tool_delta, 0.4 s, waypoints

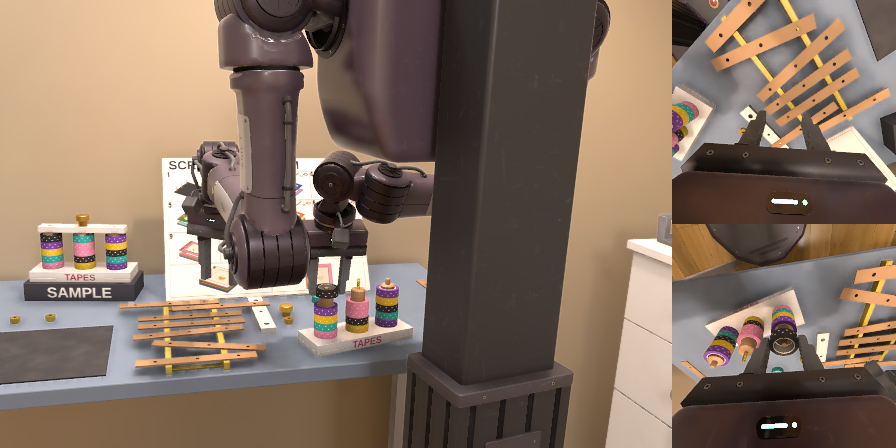R -2 362 1069, -6 97 25, -98 0 -22, 40. L -197 367 1126, 0 100 0, -89 0 45, 51. Base. Camera 472, 1 23 97, 100 -4 0

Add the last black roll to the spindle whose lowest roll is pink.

R504500515500500500510 L500500500500501501500 B500500500
